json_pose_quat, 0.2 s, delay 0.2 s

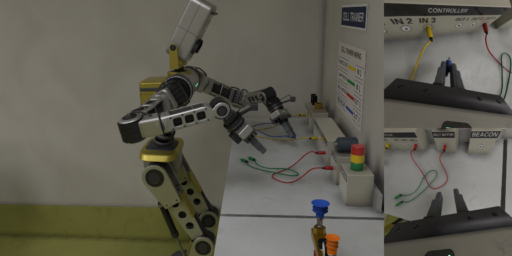R 377 -395 151, 62 25 -74, 38 -93 0, 28. L 522 30 69, 48 -37 -79, -44 -89 14, 12. Base. Camera 353 -1710 600, -15 95 -27, 99 14 -5
{"right": {"position": [0.377, -0.395, 0.151], "rotation": [0.070, -0.916, -0.178, -0.352], "gripper": 0.028}, "left": {"position": [0.522, 0.030, 0.069], "rotation": [0.137, 0.927, -0.195, 0.290], "gripper": 0.012}, "base": [0.000, 0.000, 0.000]}

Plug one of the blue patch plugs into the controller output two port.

{"left": {"position": [0.532, -0.067, 0.069], "rotation": [0.132, 0.942, -0.053, 0.305], "gripper": 0.000}}
